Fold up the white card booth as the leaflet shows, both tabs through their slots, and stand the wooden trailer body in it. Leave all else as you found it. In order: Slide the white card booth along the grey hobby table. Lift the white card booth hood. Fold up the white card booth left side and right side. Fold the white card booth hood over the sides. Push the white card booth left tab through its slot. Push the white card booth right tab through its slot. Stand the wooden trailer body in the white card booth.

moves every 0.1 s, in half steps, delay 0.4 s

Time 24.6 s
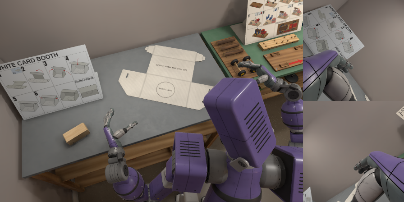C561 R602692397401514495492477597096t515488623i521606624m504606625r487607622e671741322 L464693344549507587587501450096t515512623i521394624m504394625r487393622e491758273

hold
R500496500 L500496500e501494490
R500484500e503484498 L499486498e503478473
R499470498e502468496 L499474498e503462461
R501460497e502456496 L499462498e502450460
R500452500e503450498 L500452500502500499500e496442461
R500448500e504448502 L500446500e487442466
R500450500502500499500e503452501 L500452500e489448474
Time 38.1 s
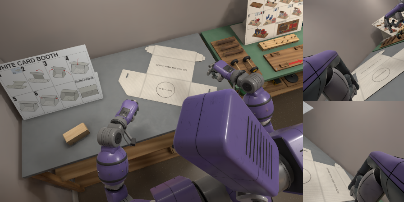C561 R565704409468587538450450571000t521544580i517548625m506543574r490540566e622723326 L479704360519586547468551420000t521456580i518454624m506457575r490460566e466718260

R472546574498538501500e465480534 L550546570502516499500
R474548571500534500500e472476539 L550544566502514499500
R474548563500528500500e473476537 L546546554502512499500
R476546551501518502500e485476534 L539546535502508499500
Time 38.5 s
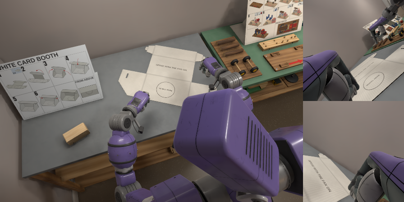C561 R558716427479587545475451584000t521544580i517548625m506543574r490540566e602724330 L492715378526586545457552426000t521456580i518454624m506457575r490460566e474720277

R481542539501510502500e496478530 L532546519503504501500
R486544531500506500500e494484522 L528546505
R486540524e486488513 L521542497500500500500
R489524513 L511528496
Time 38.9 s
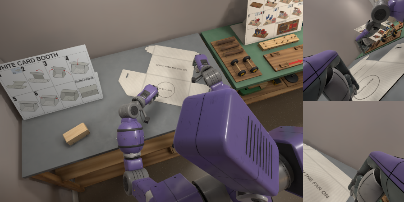C561 R552726442489588547495452588000t521544580i517548625m506543574r490540566e597719338 L502725391531585542450553431000t521456580i518454624m506457575r490460566e481719286

R498506504
R501500502
hold
R500502500 L500502500
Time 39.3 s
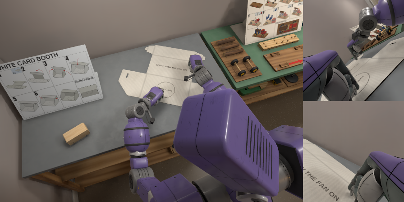C561 R549735448491588547498452588000t521544580i517548625m506543574r490540566e595716341 L508735392532585542449553432000t521456580i518454624m506457575r490460566e484721285

R502512499 L500512500
R502520499e509502499 L503520498e492500493
R499516494500494500500e518502499 L508516486e481500483
R496508489500488500500i500499500e521504497 L514508473e486506471
R487508482500482500500e525506495 L524506458i500499500e498516462
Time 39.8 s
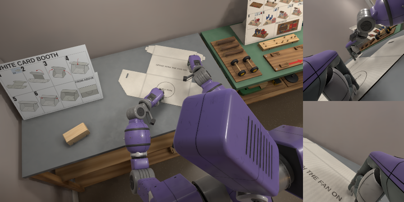C561 R549735448491587548498452588000t521544580i517548625m506543574r490540566e595716341 L508736392532585542449553432000t521456580i518454624m506457575r490460566e485722285

R484508477500478500500 L530506448
R480508470497474499500i501496499 L533506441
R478508466497474499500 L535506440i499499500
R474508464498472501500 L538506438
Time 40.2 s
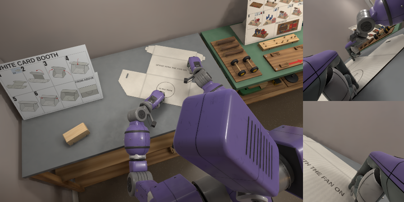C561 R548737447488587548493451587000t521544580i517551625m506543574r490540566e599717341 L510737388532585543449553432000t521456580i517451625m506457575r490460566e482723279

R473508462498472501500i500496499 L538506438
R473508462497472499500i500495498 L536506442
R472508461499474498500 L535506445
R475508461499476498500 L532506451
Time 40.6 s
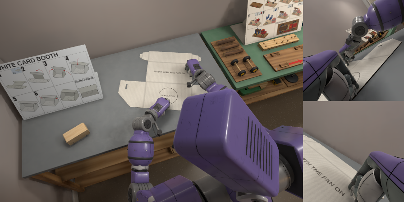C561 R543737440480587545477451584000t521544580i517550625m506543574r490540566e607717340 L517737376531585543450553432000t521456580i517452625m506457575r490460566e484727268

R475508461498476501500 L529506455
R479508468498480501500 L523506464e516506468
R483504475497486499500 L518506471i499497501e514506473
R491486484497492499500i500498499 L510506485e508502486
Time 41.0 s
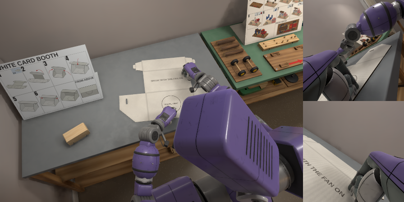C561 R538737432472587541461451578000t521544580i517547624m506543574r490540566e613716340 L524737364531585543450553432000t521456580i517452624m506457575r490460566e486729257

R491468496497498499500 L504506495
R470464520495506499500 Li500500499
R445476537489514497500i500501501
R434482545487516494500 Li500501499
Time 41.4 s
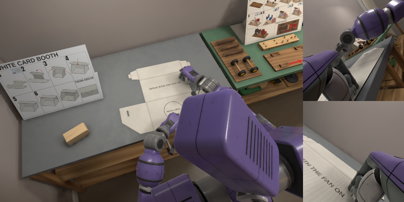C561 R534737427467587537453451573000t521544580i517546624m506543574r490540566e616715341 L528737357532585543450553432000t521456580i517452624m506457575r490460566e488730252

R432480546487518494500
R436480544488518495500i499503501e408450540
R438482541490516494500e415442538
R462488527493510495500
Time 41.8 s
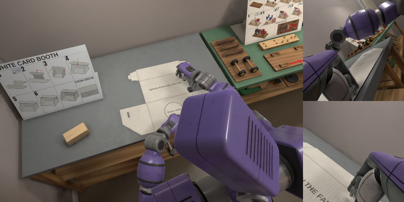C561 R526731431471590533456457579000t521544580i518545623m506543574r490540566e603711348 L529737357532585543449553432000t521456580i517452625m506457575r490460566e489730252

R486496508
hold
hold
Ri500501500
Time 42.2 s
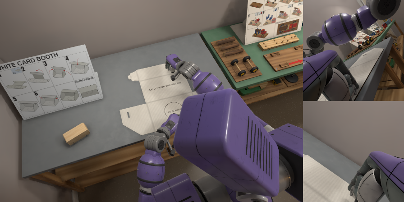C561 R513727440478593528464466587000t521544580i517547624m506543574r490540566e586701354 L529737357532585543450553432000t521456580i517452625m506457575r490460566e489730252

Rt507507504i498516504m500500506r500500501 Li500499500
Rt520521508i499549502m499511531r500499516
Rt529535506i502576487m498553551r497525548 Li500498500
Rt528542497i506573472m498597529r493577547
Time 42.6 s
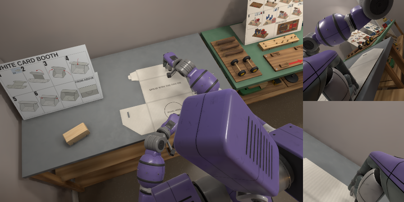C561 R512727440479594527465466587000t521544580i517548624m506543574r490540566e585700355 L529737357532585543449553432000t521456580i517452625m506457575r490460566e489730252

Rt516541484i507547471m500596494r493598517 Li499497500
Rt505527484i508519484m501558476r496575486 Li499497500
Rt498513490i506507493m501515489r499531482 Li499496500
Rt498503498i503494505m500496503r500511489
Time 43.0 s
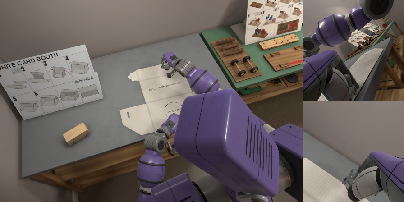C561 R512727441479594528465466587006t546570590i517610622m504572621r488549603e585700355 L529737357532585543449553432000t521456580i517452625m506457575r490460566e489730252

Rt502497502i499471514m500477513r501495503
Rt504495504i497450510m500455512r502470513 Li499496501
Ri498452500m500447501r503447509
Rt506496501i499469492m500460492r503450498 Li499496501
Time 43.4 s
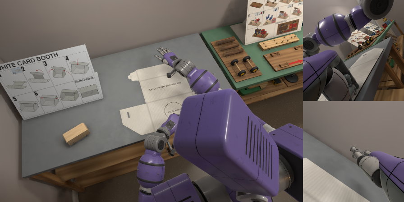C561 R512727440479594528465466587027t558603574i526642599m505649606r483639603e585700355 L529737357532585543449553432000t521456580i517451625m506457575r490460566e489730252

Rr502471493 Li499495501
Rt503497502m500494497
Rr500496498
L501504502500502500500
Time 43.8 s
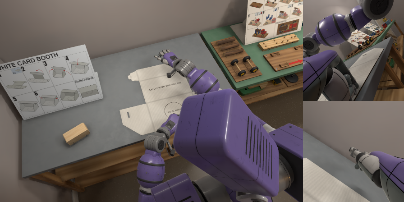C561 R512727440479594528465466587000t561599578i523588609m505595617r485598614e585700354 L529737357532585543449553432000t521456580i517450625m506457575r490460566e489730252

L495494507500506500500i499495501
L489486513498508501500
L491498512500506500500i499496500
L497514502i500501500
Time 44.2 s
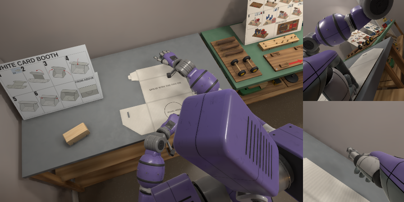C561 R512727440479594528465466587000t564596579i523580605m505584611r487579607e585700355 L529737357532585543449553432000t521456580i517450625m506457575r490460566e488730252

L503514482i500502500
L509506464
L512506456i501503499
L512506456i501503499
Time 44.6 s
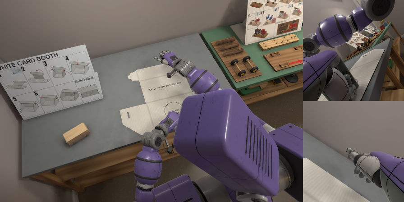C561 R512727441479594528465466587000t565596580i523580605m505584611r487578606e585700355 L527737359534585541446553435000t521456580i517450625m506457575r490460566e485729255

L510506462i501503499
L509508472i500503499
L507510475
L508512477
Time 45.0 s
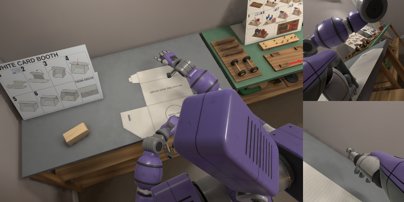C561 R512727440479594528465466587000t565596580i523580605m505584611r487578606e585700355 L529737352534584542447554435000t521456580i517450625m506457575r490460566e486729246

L504512484
Li501504499
L500504500
hold
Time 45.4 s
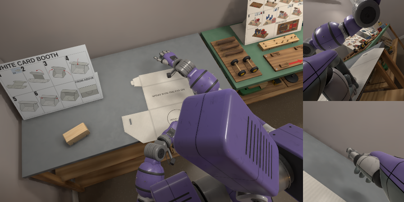C561 R512727441479594528465466587000t565596580i523580605m505584611r487578606e585700355 L531738346534584542447554435000t521456580i517450625m506457575r490460566e486728241

hold
Li500502499
R508502498500504500500
R531508486495514503500
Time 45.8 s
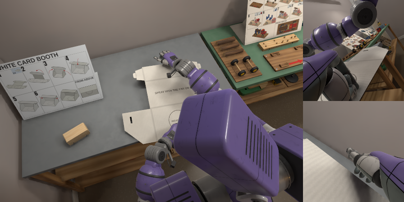C561 R512727440479594528465466587000t565596580i523580605m505584611r487578606e585700354 L531738345534584542446554435000t521456580i518452624m506457575r490460566e486728240

R550512478491520505500 Li500504498
R551510473493520504500 Li500504499
R540504470495516503500 Li500503499
R524500465496508500500
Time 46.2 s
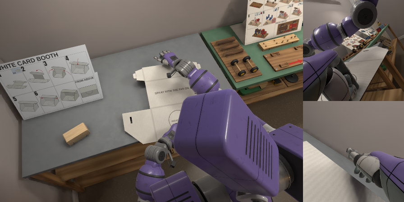C561 R514727440479594528467467588000t565596580i523580605m505584611r487578606e587703353 L531738344534584542446554435000t521456580i517452624m506457575r490460566e486728240

R511496468 L500498500i500503499
L500480500i500504499e504502507
R500498496 L496464509500502500500i500502499e500504521
R500494496 L489472537502506499500i500498501
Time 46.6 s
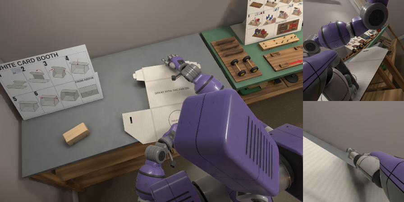C561 R524729433480594526480470593000t565596580i523580605m505584611r487578606e594709349 L531738345534584542446554435000t521456580i517452624m506457575r490460566e486728240

R500490493498498501500 L484486560504510495500
R501490495 L483502563506510494500
R501490495500498500500 L487514549505506497500i500499500
R501488495 L493528525502502499500
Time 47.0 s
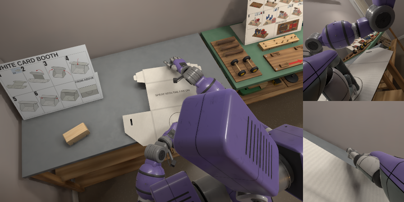C561 R525728430480595525480471594000t565596580i523580605m505584611r487578606e595710348 L531734346534584541446554435000t521456580i518456623m506457575r490460566e485729246

R498486501500498500500 L496532516
R495482524 L492522535
R492480546499496498500 L488512558500500500500i499497501
R489480557 L487512573i499497501
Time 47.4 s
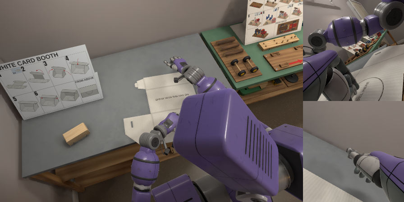C561 R525726429479595525479471593000t565596580i523580605m505584611r487578606e596710348 L528735358539582541443557440000t521456580i518453624m506457575r490460566e483728255

R489478557498498501500 L485512574
R490476554 L487510573i499499500
R494468538500498500500 L488508563i500501500
R502444496500494500500 L493508536i500502500
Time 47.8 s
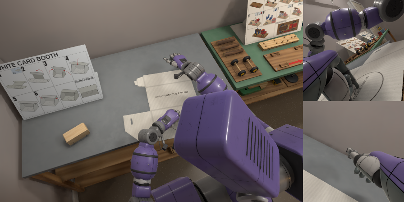C561 R524721435480595524477472593000t565596580i523580605m505584611r487578606e592704353 L526738366540581542444558441000t521456580i517450625m506457575r490460566e483727265

R512424454500488500500e536498507 L497508511i501505499
R520424431499482498500e550504503
R523434424497474499500 Li501506498
R527442419497468499500 Li501508497
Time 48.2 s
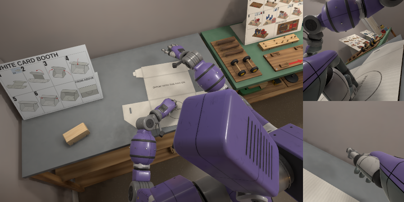C561 R522715444479595522475473593000t565596580i523580605m505584611r487578606e589697358 L523738380540581542444558441000t521456580i516447626m506457575r490460566e484725276

R530450416496464498500 Li501508497
R530460408496460498500
R529470407496460498500 Li501508497
R531480406495460499500
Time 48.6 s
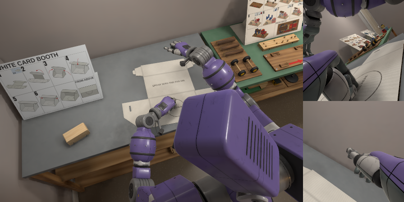C561 R526700431476595520464473589000t565596580i523580605m505584611r487578606e597698358 L523738381540581542444558441000t521456580i517448626m506457575r490460566e484725276

R532488403495462499500 Li501509497
R531500399497464499500
R529514398497466499500 Li502509497
R527526399497468499500 Li502510496
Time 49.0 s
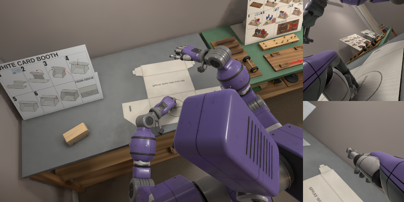C561 R533691409473596511438474574000t565596580i523580605m505584611r487578606e611699356 L523738381540581542444558441000t521456580i517449625m506457575r490460566e484725276

R521528414498474501500 Li502511495
R513518451498486501500
R504508484 Li501508497
Li501506497
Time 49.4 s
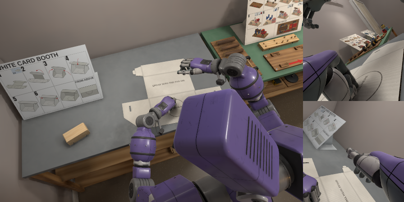C561 R539691387472596503421475556000t565596580i523580605m505584611r487578606e622704350 L523738381540581542444558441000t521456580i517450625m506457575r490460566e484725276

R495498512499502498500 Li501508497
R486484547499512498500 Li502509496
R477476583499524498500 Li503514494
R473480597499530498500 Li502510496
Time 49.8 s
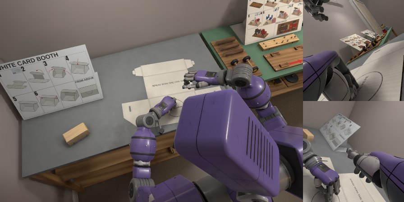C561 R542694378471596500416474548000t565596580i523580605m505584611r487578606e626706347 L523737381540581542444558441000t521456580i517451625m506457575r490460566e484725276

R472488599500532500500 Li502510496
R471500598503534501500 Li502510496
R470510596503536501500
R469514594504538502500
